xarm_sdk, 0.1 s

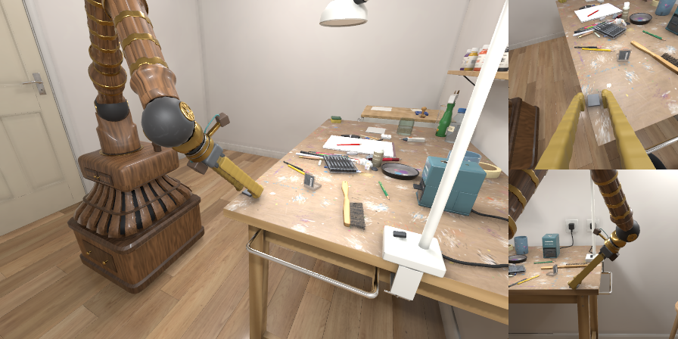R 204 874 28, -68 15 -72, 22 98 0, 46. Camera 741 1179 352, -81 -43 -40, -47 88 0
arm.set_servo_cartesian([204.3, 873.6, 27.6, -179.9, -44.3, 167.3])
arm.set_gripper_position(281)

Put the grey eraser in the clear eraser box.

arm.set_servo_cartesian([203.9, 874.1, 25.2, -180.0, -44.3, 167.3])
